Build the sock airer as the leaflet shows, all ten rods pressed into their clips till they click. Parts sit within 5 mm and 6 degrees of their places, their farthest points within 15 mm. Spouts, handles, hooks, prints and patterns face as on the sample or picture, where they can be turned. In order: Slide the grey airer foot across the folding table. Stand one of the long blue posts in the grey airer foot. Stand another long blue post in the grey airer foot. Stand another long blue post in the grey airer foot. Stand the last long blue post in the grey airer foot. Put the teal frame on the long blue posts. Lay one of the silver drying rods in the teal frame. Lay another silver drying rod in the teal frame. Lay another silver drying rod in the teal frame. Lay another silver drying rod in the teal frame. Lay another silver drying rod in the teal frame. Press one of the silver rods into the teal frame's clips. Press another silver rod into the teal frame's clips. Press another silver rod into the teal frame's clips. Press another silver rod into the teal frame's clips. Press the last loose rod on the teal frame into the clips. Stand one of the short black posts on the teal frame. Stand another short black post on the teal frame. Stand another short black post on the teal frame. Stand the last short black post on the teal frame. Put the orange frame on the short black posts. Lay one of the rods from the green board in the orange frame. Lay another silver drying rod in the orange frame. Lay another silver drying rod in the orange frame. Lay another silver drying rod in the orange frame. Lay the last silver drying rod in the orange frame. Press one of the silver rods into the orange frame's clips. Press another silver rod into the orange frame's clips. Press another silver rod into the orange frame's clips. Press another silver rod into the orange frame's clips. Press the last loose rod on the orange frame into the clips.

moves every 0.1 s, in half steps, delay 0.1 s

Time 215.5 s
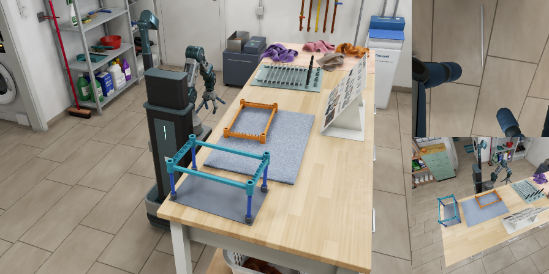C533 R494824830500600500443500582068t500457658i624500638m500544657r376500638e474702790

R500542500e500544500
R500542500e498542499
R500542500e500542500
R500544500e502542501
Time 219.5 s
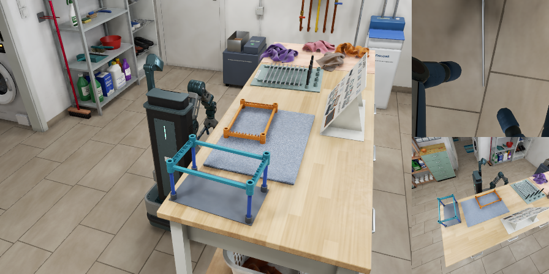C533 R494878831500600500443500583080t500450660i621500641m500549659r379500641e473757789

Rt500462497i475500514m500539497r525500514
Rm500526496
Rt500490497
hold
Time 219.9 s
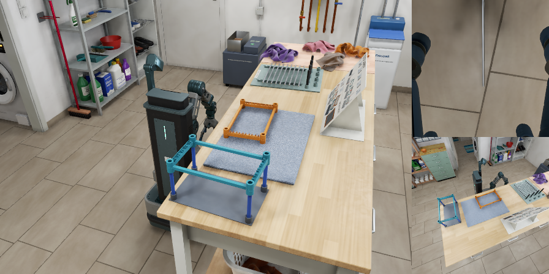C533 R494878831500600500443500583161t500408658i595500656m500591658r404500656e473757789

hold
Rt500508500i498500500m500501498r503500500
Rt500523504i486500504m500488503r515500504
Rt500543506i476500507m500476507r524500507
Rt500542502i476500506m500476506r524500506
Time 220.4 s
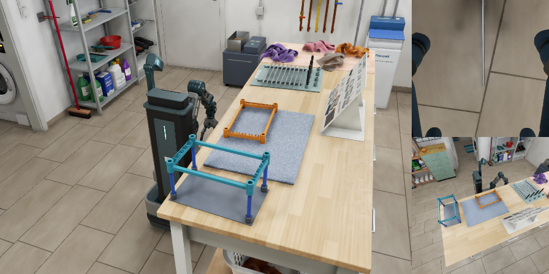C533 R494878831500600500443500583146t500423660i586500659m500588659r414500659e473757789

Rt500537496i476500503m500476504r524500503
Rt500522495i476500502m500476502r524500502
Rt500511496i476500500m500476500r524500500
Ri480500499m500481499r520500499
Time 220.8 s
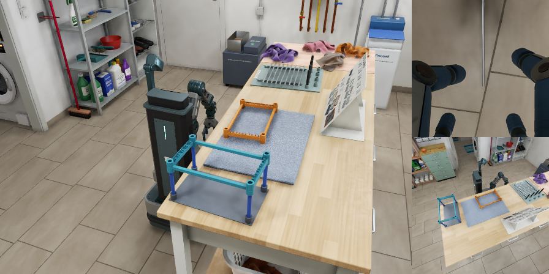C533 R494878831500600500443500583071t500467658i556500664m500558665r444500664e473757789

Ri487500498m500486498r513500498
Ri491500497m500490497r509500497
Ri493500497m500492497r507500497
Ri493500497m500493497r507500497
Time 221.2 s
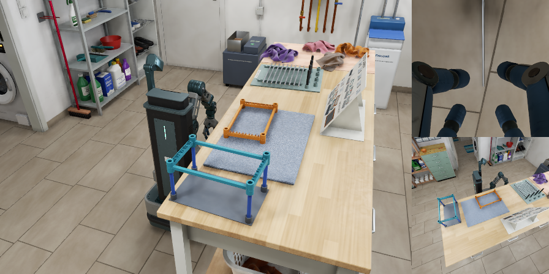C533 R494878831500600500443500583052t500469657i539500662m500540662r462500662e473757789

Ri493500496m500493496r506500496
R500510500t500511501i486500497m500485497r514500497
R500528500t500511500i489500498m500489498r510500498
R497552501t500507500m500492499r507500499
